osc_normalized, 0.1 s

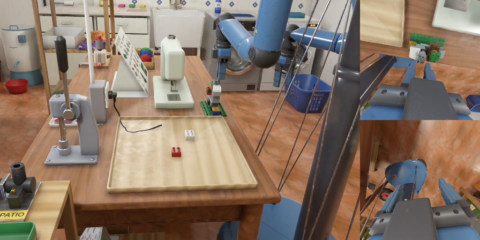R 253 -222 881, 0 0 -100, 0 -100 0, 94. L 392 63 931, 0 0 -100, 79 -62 0, 25. Base. Camera -458 1115 1353, 65 -63 -43, -68 -73 4

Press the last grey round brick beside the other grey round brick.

[0.000, 0.000, 0.000, 0.000, 0.000, 0.000, -1.00, -0.105, 0.052, 0.067, 0.000, 0.000, 0.000, -0.27, 0.000, 0.000, 0.000]
